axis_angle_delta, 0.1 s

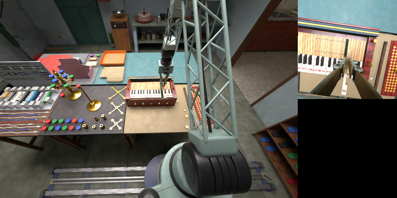R 731 -156 215, -2 0 -100, -26 -96 0, 11. Base. Camera 50 189 1000, 56 -17 -81, -28 -96 0

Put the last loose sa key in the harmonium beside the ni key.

position: 3.8 0.0 -0.6; rotation: -0.07 -1.00 0.00 1.3; gripper: 0.0
base: 0.0 0.0 0.0
